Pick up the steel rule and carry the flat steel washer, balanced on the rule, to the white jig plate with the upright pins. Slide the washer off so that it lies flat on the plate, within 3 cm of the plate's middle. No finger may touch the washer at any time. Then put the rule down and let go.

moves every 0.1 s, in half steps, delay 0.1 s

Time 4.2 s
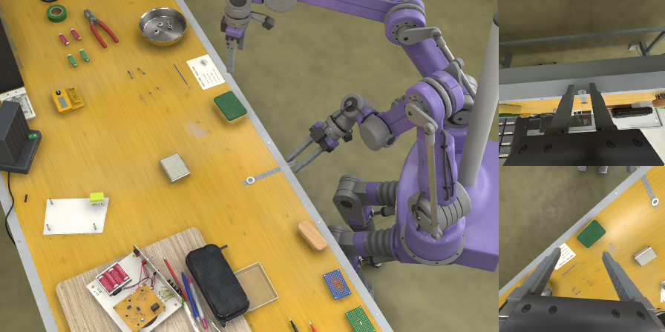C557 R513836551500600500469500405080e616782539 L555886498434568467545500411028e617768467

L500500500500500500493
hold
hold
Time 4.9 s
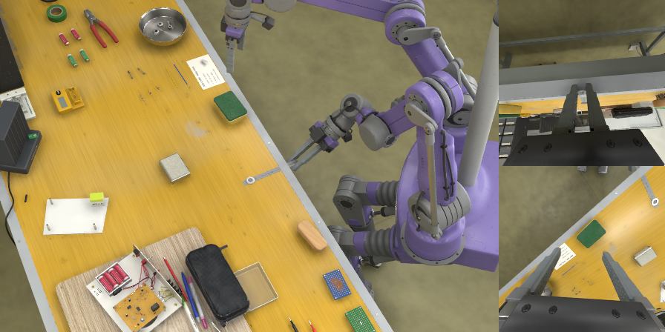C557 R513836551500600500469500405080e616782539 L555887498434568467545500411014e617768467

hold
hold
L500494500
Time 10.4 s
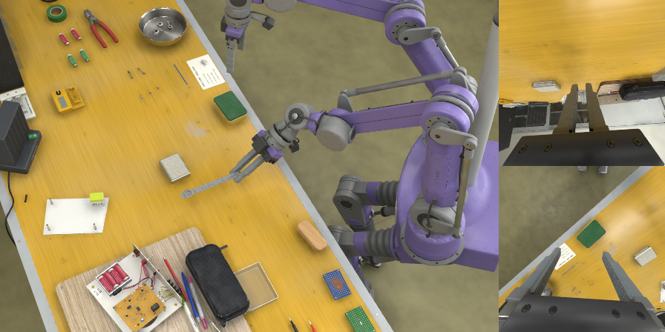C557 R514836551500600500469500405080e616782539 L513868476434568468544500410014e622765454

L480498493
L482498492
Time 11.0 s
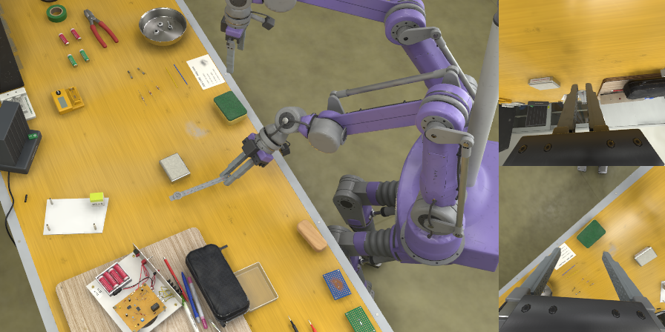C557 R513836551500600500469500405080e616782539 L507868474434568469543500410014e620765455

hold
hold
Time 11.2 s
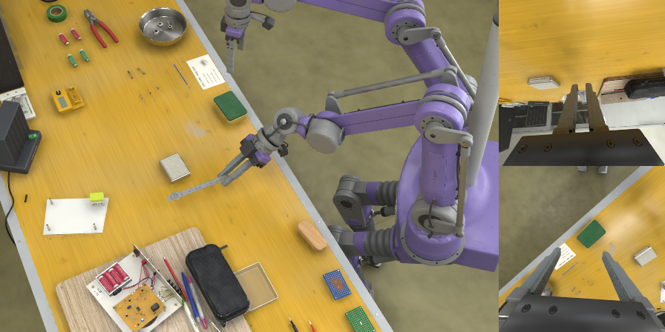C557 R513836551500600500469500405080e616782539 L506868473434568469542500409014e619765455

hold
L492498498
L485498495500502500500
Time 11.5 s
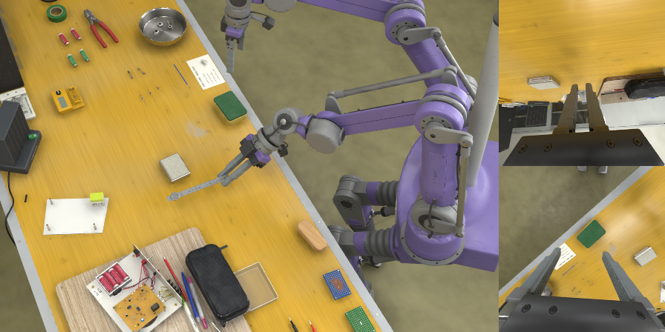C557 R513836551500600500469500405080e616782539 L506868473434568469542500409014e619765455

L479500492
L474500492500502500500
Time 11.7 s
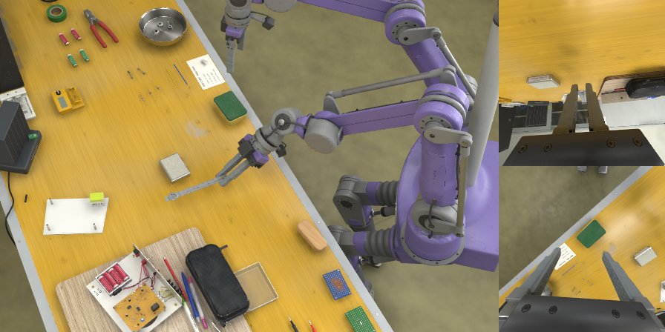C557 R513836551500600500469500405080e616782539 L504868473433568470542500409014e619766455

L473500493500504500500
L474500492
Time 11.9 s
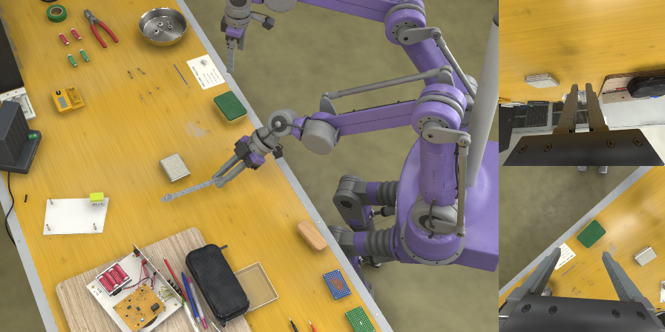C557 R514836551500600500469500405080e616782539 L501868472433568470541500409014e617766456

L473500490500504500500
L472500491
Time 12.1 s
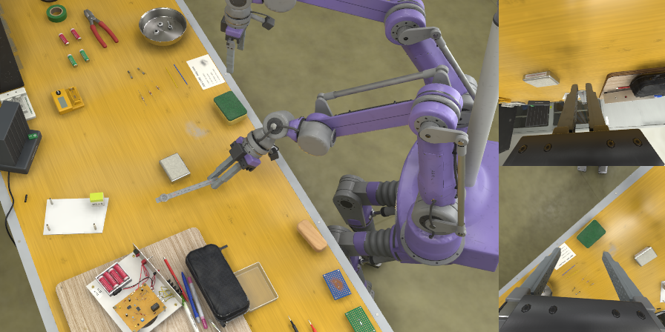C557 R513836551500600500469500405080e616782539 L498868471433568471540500408014e616767456

L472500491500504500500
L473500493
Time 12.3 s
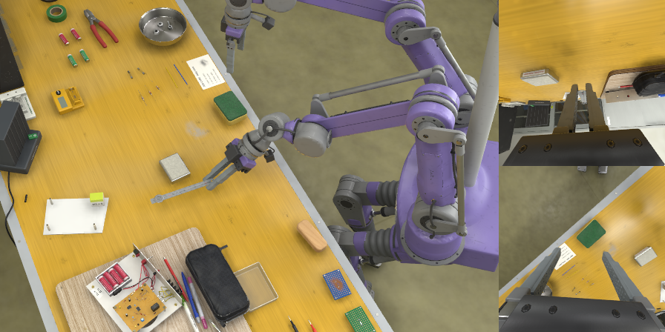C557 R514836551500600500469500405080e616782539 L495868470433568472539500408014e614767456

L474500492500504500500
L474502492
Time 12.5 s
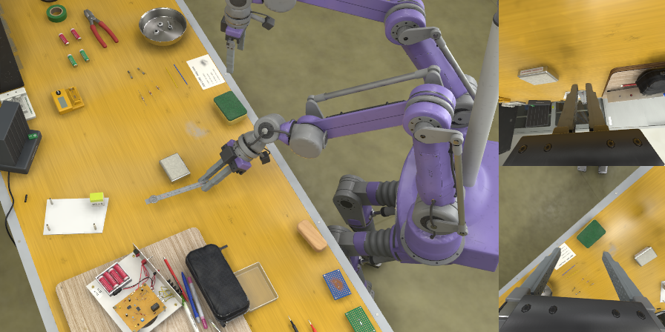C557 R513836551500600500469500405080e616782539 L492868469432568473537500407014e613768457

L473500493499504503500
L473500493499504503500
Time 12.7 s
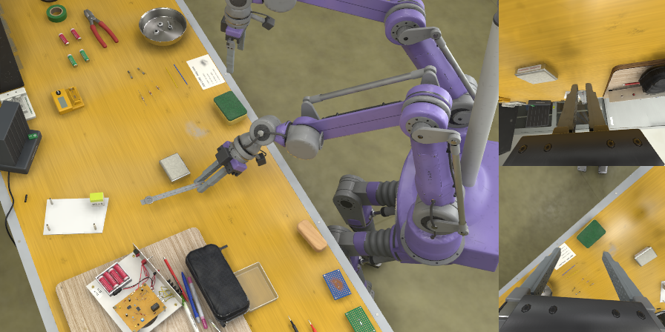C557 R514836551500600500469500405080e616782539 L489868468432569474536500407014e611768457

L473502493500504500500
L473502493500504500500
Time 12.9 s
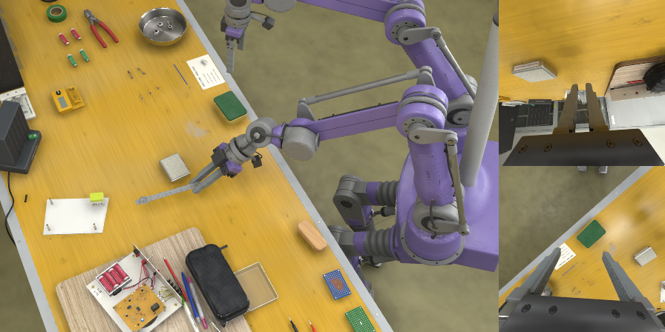C557 R513836551500600500469500405080e616782539 L486868467431568475535500406014e610769457

L473500493500504500500
L473500493500504500500
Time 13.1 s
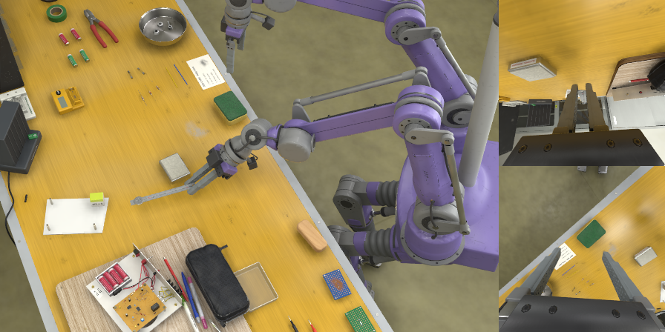C557 R513836551500600500469500405080e616782539 L483868466431568476533500406014e608770457

L473502493500506500500
L473502493
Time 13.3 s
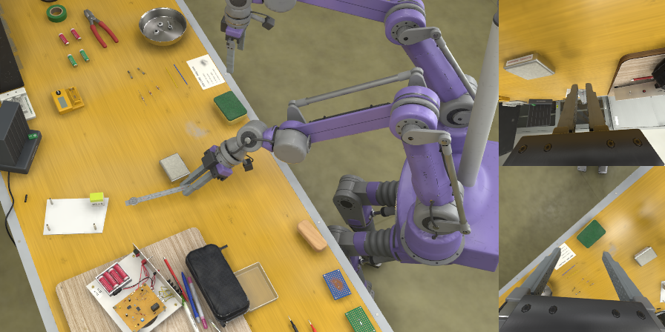C557 R514836551500600500469500405080e616782539 L480868466430568477532500405014e606771457

L473502493500504500500
L471502494500506500500
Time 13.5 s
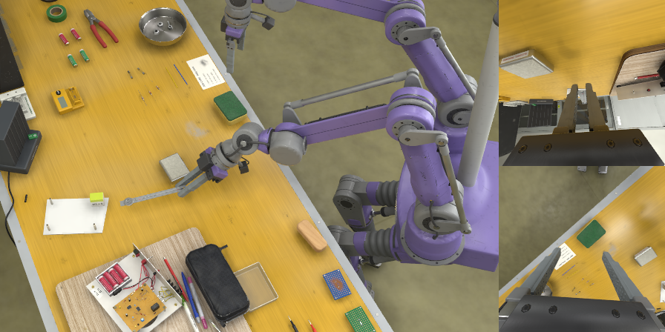C557 R513836551500600500469500405080e616782539 L477869465430568478530500405014e604771457

L471502494500506500500
L473502493500504500500
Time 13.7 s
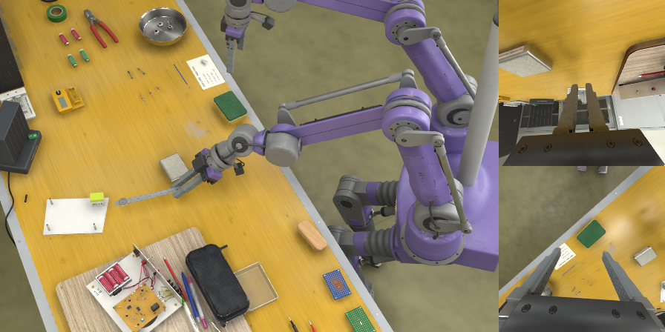C557 R513836551500600500469500405080e616782539 L474869464430568480528500404014e602772457

L473502493500504500500
L471504494500506500500
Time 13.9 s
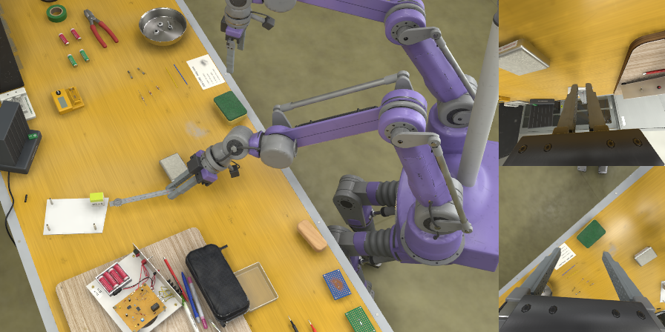C557 R513836551500600500469500405080e616782539 L471869463430568481526500404014e600773457

L471504494500506500500
L473504493501504502500
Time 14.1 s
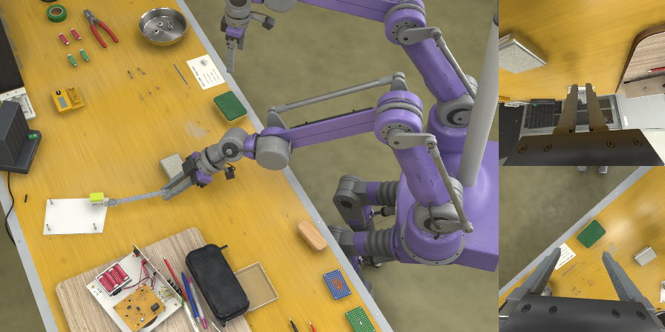C557 R514836551500600500469500405080e616782539 L468870463429568482524500403014e598775457

L471504494501504502500
L472504496500506500500
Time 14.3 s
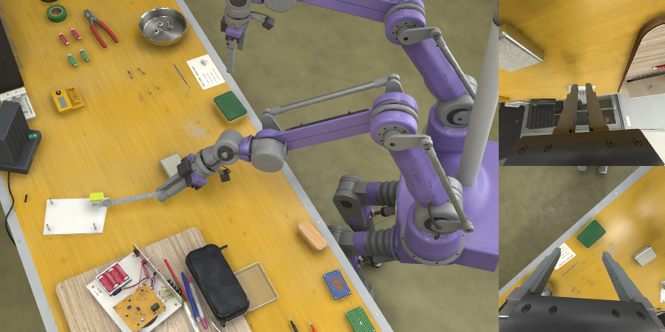C557 R513836551500600500469500405080e616782539 L464870462429568484523500403014e596776457

L471504494500506500500
L470504492500506500500
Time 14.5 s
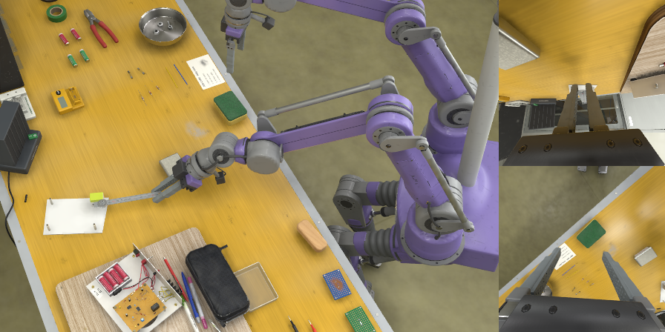C557 R513836551500600500469500405080e616782539 L461871461428568485520500402014e594777457

L471506494500506500500
L471508494500504500500
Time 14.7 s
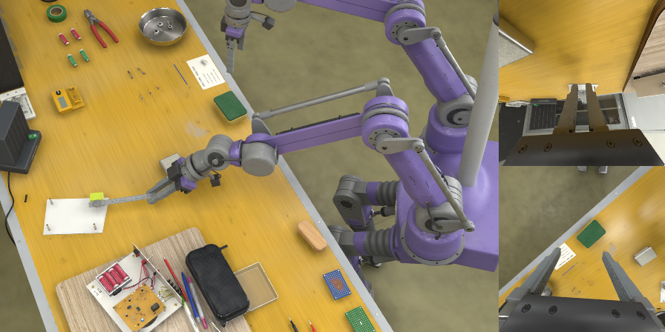C557 R514836551500600500469500405080e616782539 L458871460428568487518500402014e592779457

L475508494500504500500
L481506495
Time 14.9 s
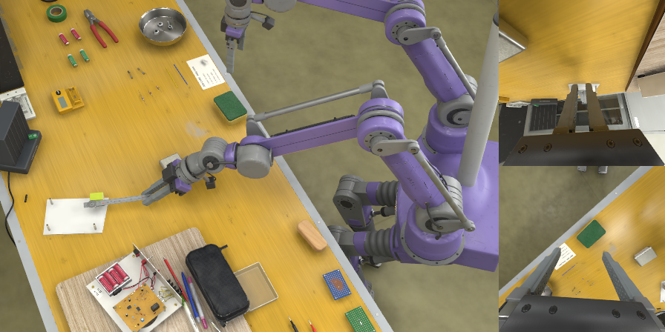C557 R514836551500600500469500405080e616782539 L455872460428568488517500401014e589781456

L489502497
hold
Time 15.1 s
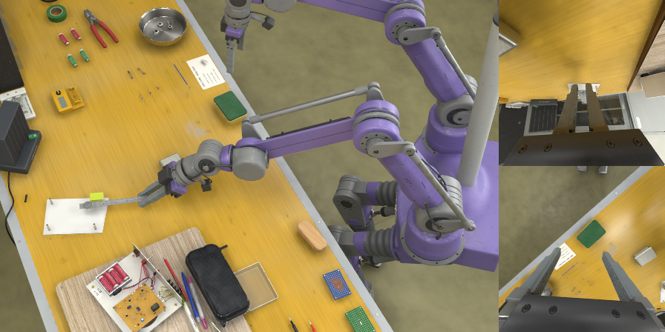C557 R513836551500600500469500405080e616782539 L452873459428568489515500401014e588782456

hold
hold
L500502500500502496500
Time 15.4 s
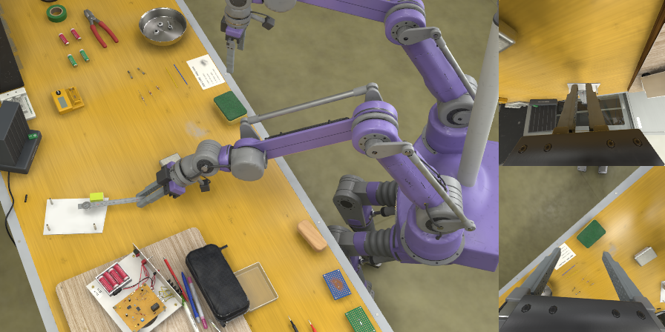C557 R513836551500600500469500405080e616782539 L452873459428568489515500401014e587782456

L500506500501502490500
L500506500502500487500
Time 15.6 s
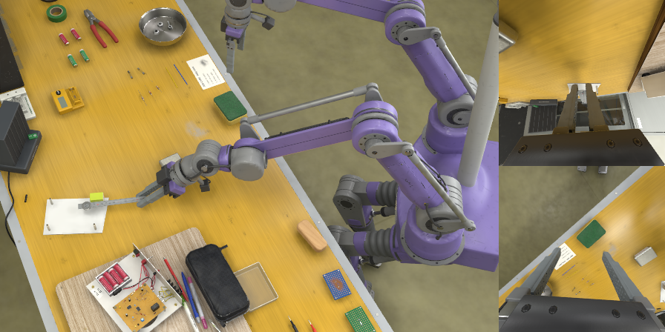C557 R513836551500600500469500405080e616782539 L452873459429569489515500401014e587782456

L500506500503500482500
L500506500504500479500
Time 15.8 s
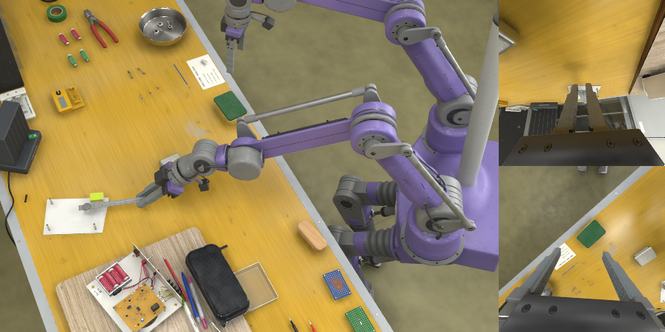C557 R513836551500600500469500405080e616782539 L452873459432573490515500401014e586783456

L497502499503500477500
L496498498503500477500
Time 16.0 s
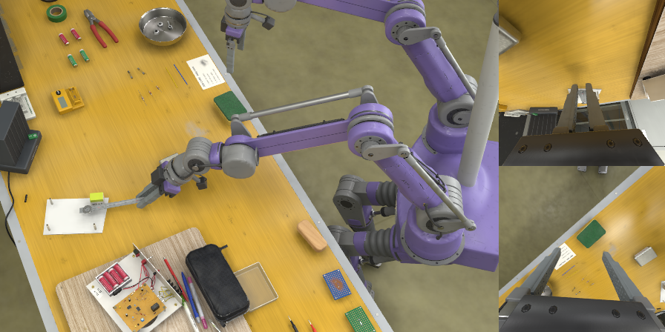C557 R514836551500600500469500405080e616782539 L452874459438578491515500401014e585784456

L495494499504500479500
L496488500503500482500
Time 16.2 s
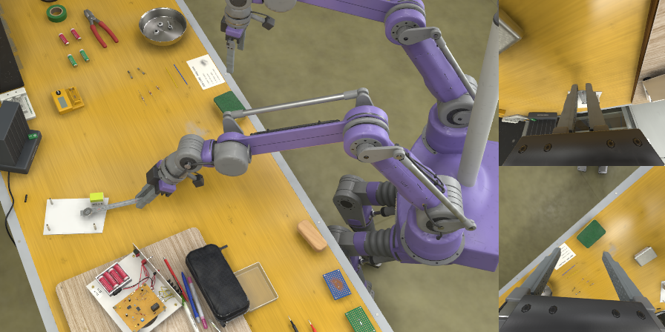C557 R513836551500600500469500405080e616782539 L452874459445583492515500401014e583786455

L496484500502500483500
L495482499503500485500
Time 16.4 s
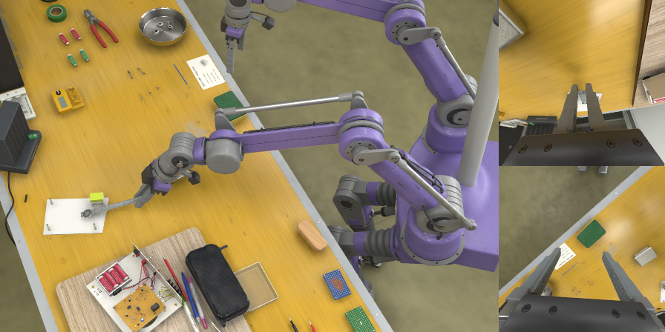C557 R513836551500600500469500405080e616782539 L451873459452587493515500401014e580788455

L492478498503500482500
L490474499502500480500
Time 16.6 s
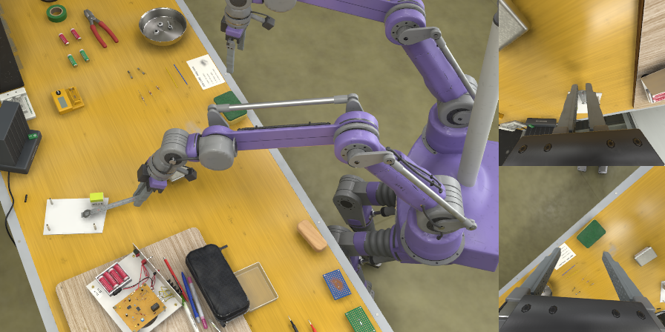C557 R513836551500600500469500405080e616782539 L450871459457590494515500401014e578791455

L490476499503500482500
L492480498504500486500
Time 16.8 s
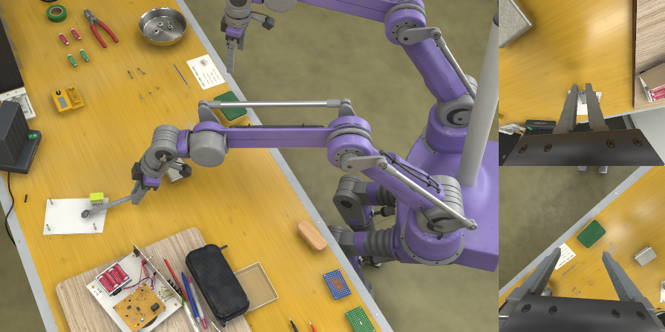C557 R513836551500600500469500405080e616782539 L449868459465593495515500401014e574795454

L495488499502500492500
L498494501500500496500
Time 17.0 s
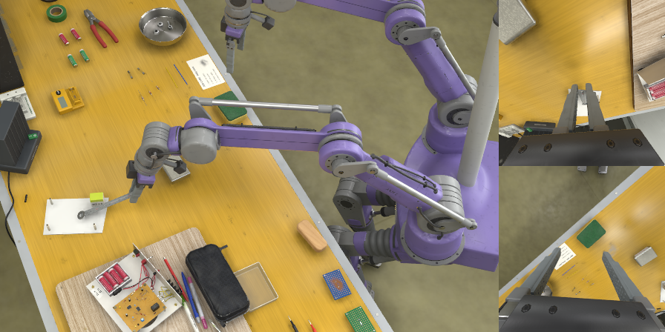C557 R513836551500600500469500405080e616782539 L449866458470595496515500401014e571800454

L498496501
hold
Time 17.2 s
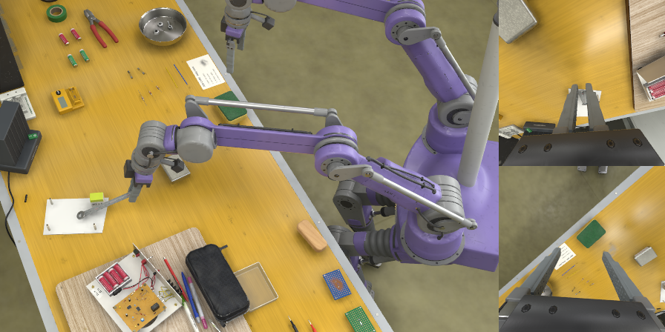C557 R513836551500600500469500405080e616782539 L448865458472596496515500401014e569803454

L500500500500500500500
hold
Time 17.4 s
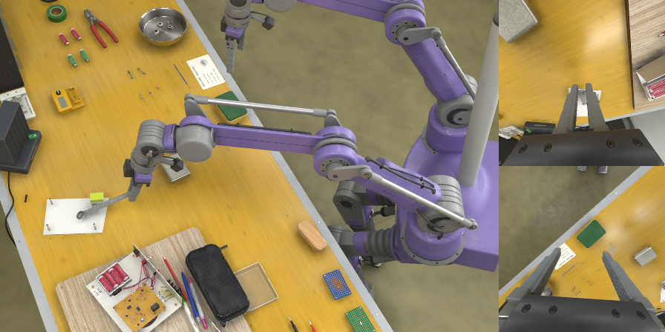C557 R513836551500600500469500405080e616782539 L448865458472596496515500401014e569803454

hold
L507500500
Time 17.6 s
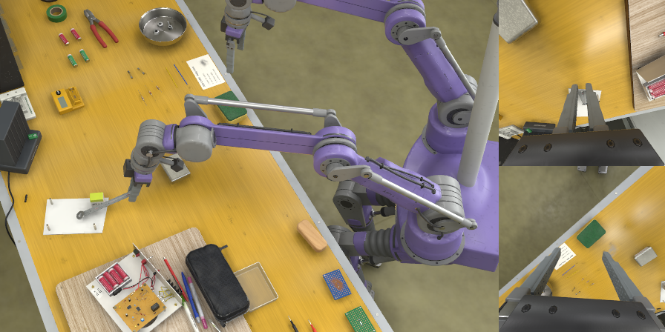C557 R513836551500600500469500405080e616782539 L448865458472596496515500401014e569803454

L518500503
L531492505
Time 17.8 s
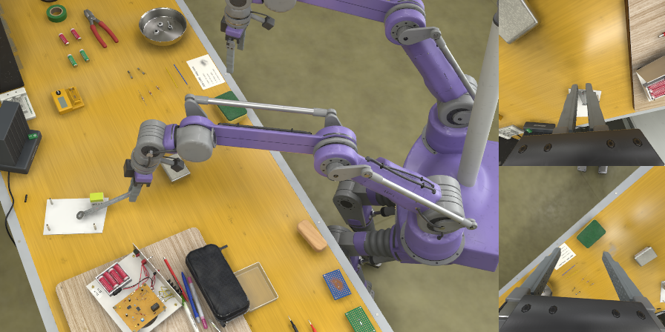C557 R513836551500600500469500405080e616782539 L449865458472596496515500401014e570802454

L541482506
L541466506
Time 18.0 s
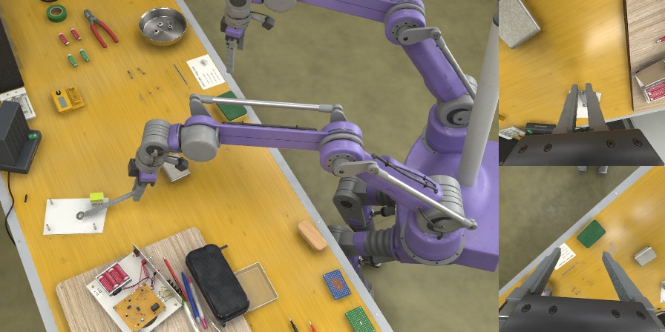C557 R513836551500600500469500405080e615782539 L452864459472596496515500401014e573797454

L541454506499500503500
L546452508500500504500
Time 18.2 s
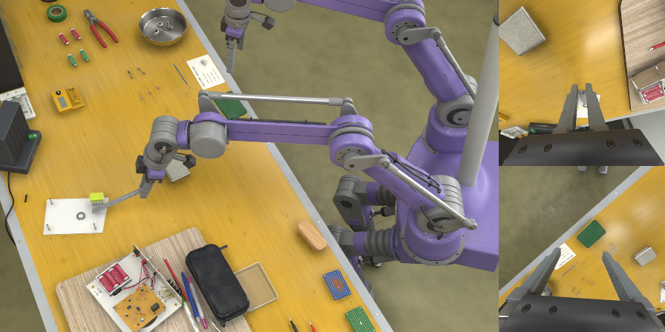C557 R514836551500600500469500405080e615782539 L456861460472596496515500401014e577792454

L556456513499498505500
L565472520498496508500
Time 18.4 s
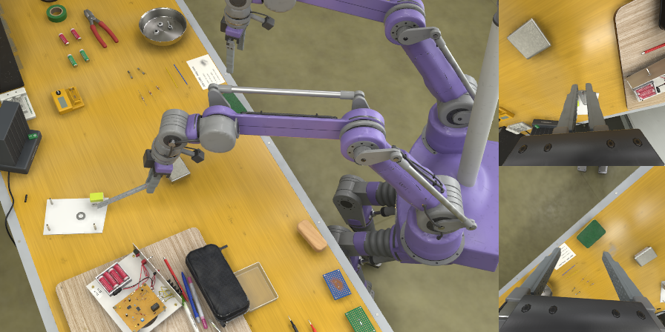C557 R513836551500600500469500405080e615782539 L461855461470595496515500401014e583785455

L574488524497496511500
L584506529498494513500
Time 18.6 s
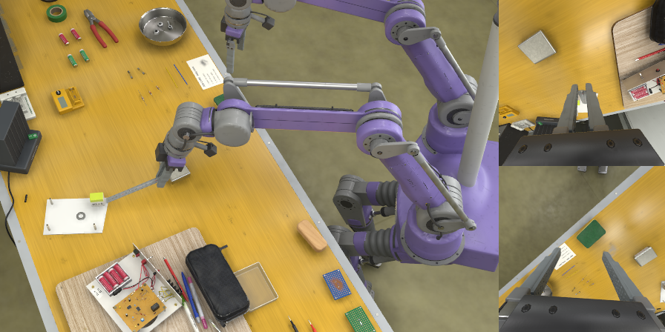C557 R513836551500600500469500405080e615782539 L468852463467594494516500401014e592779455

L592518534497492515500
L593524536496490516500
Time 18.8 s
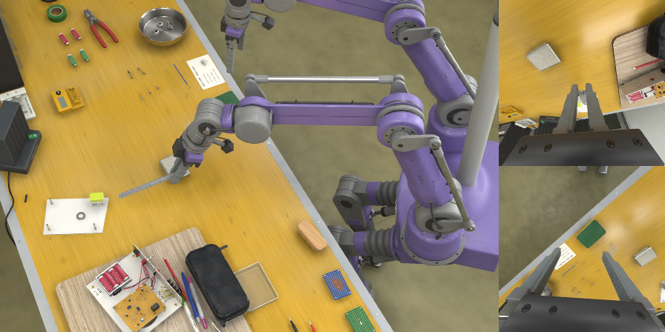C557 R513836551500600500469500405080e615782539 L478852466462592493518500402014e602772455

L592526539496490516500
L591526540495490519500
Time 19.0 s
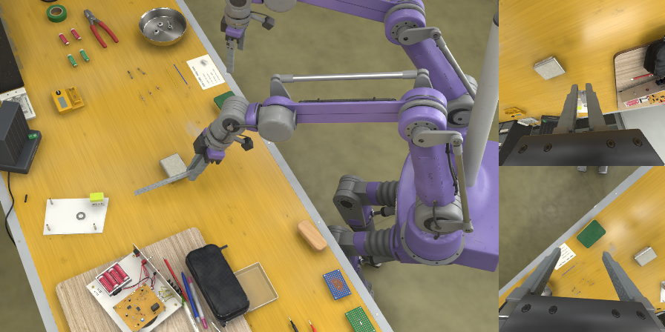C557 R514836551500600500469500405080e615782539 L488855470456589490522500402014e612768455

L589526541495488519500
L589528541494488517500
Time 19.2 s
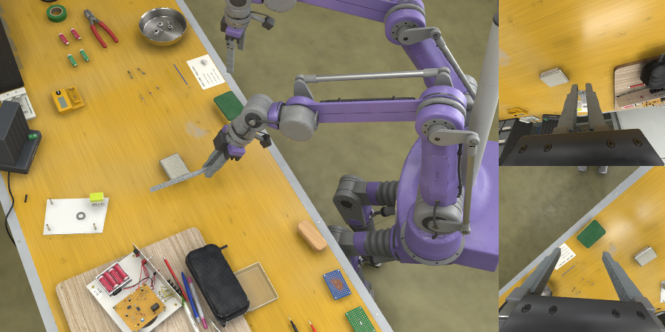C557 R513836551500600500469500405080e615782539 L498858474450586487526500403014e620765454

L589530541494488517500
R500500500 L590528542494488517500
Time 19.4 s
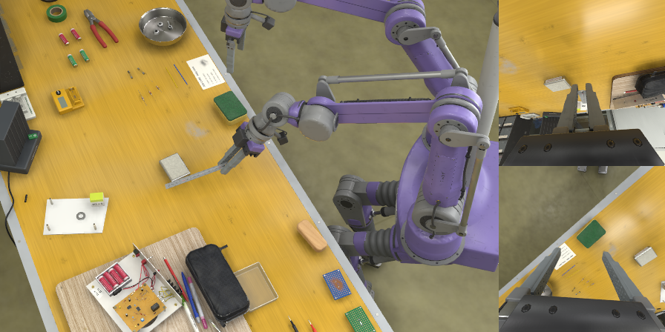C557 R514836551500600500469500405080e615782539 L508861479445582482530500405014e626764452

L590526542495488515500
L592524541495488515500
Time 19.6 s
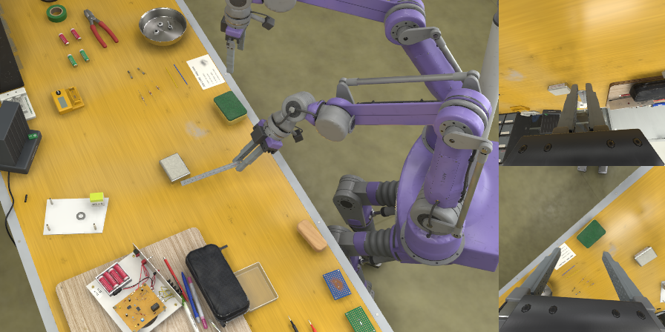C557 R514836551500600500469500405080e616782539 L518864483440577478534500406014e629763450

L593522540494488513500
L594518538496490509500
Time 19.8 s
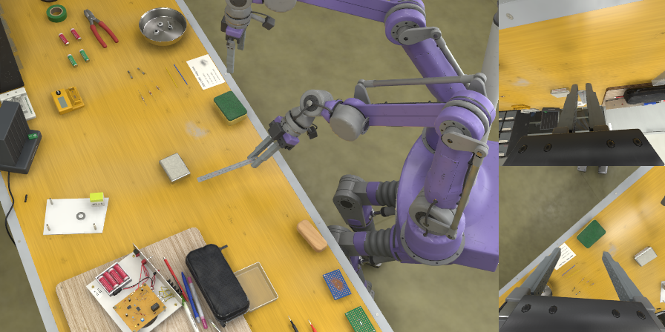C557 R514836551500600500469500405080e616782539 L528867488437573474538500408014e629763449

L591518537497492506500
L580522530498494504500
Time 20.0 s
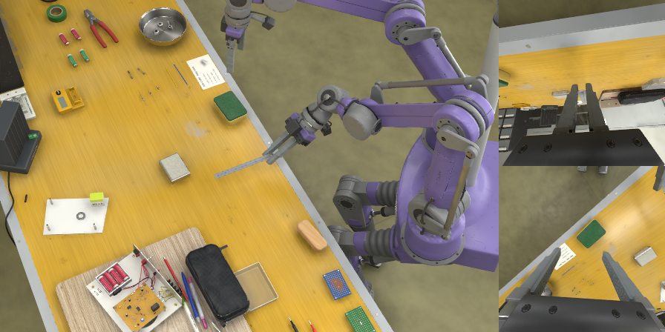C557 R514836551500600500469500405080e616782539 L539869492434569470542500409014e628763449

L564530523
L547544517501498497500
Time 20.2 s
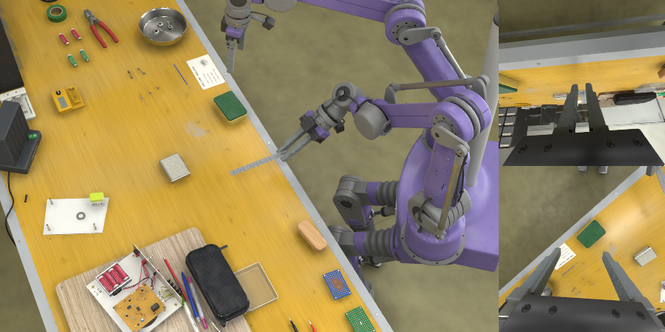C557 R514836551500600500469500405080e616782539 L548871496433567468544500410014e627763451

L532554511
L517554506
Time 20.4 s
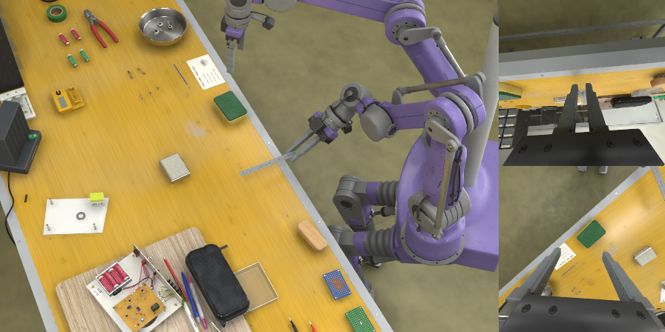C557 R514836551500600500469500405080e616782539 L553875497434567468544500410014e624764455

L505548501
L501536502
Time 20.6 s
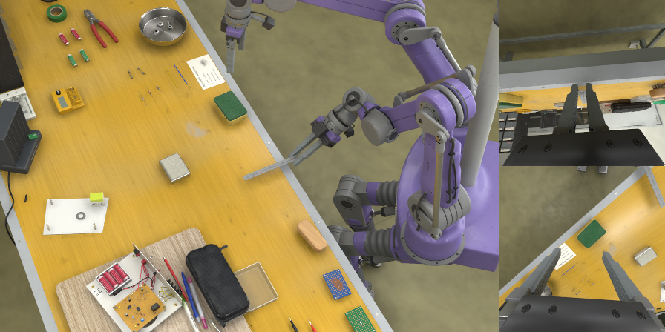C557 R514836551500600500469500405080e616782539 L555881498434568468544500410014e621766461

L500522500
L500510500
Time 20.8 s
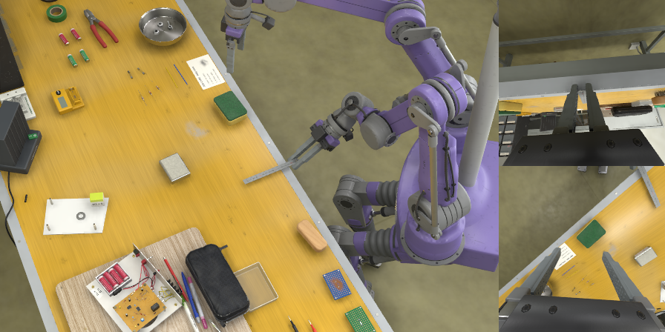C557 R514836551500600500469500405080e616782539 L556885498434568468544500410014e618767465

hold
hold
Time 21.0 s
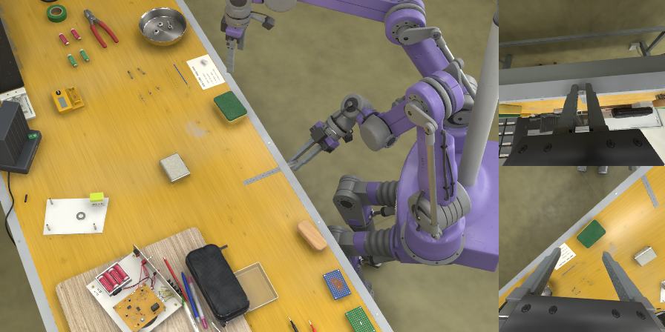C557 R514836551500600500469500405080e616782539 L556887498434568468544500410014e618768467

L500502500500500500522
hold
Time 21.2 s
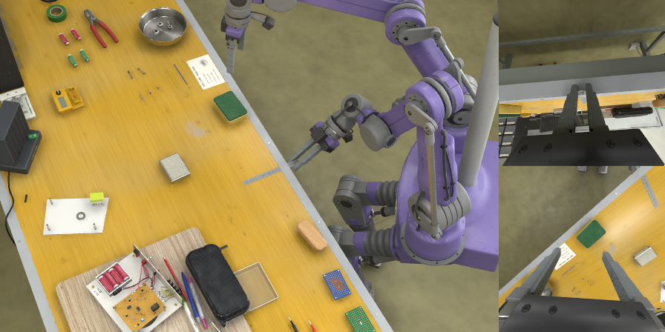C557 R514836551500600500469500405080e616782539 L556887498434568468544500410014e618768467

L500500500
hold
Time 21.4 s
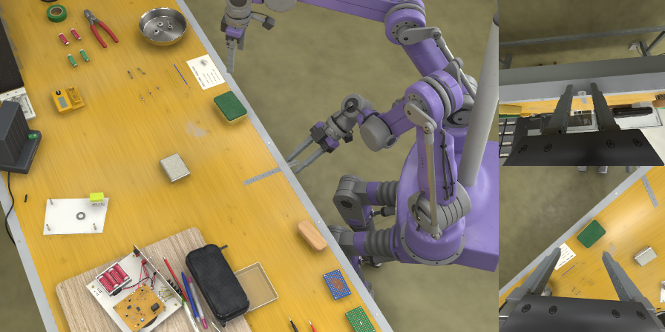C557 R514836551500600500469500405080e616782539 L556887498434568468544500410036e617768467

L500494500
L500486500
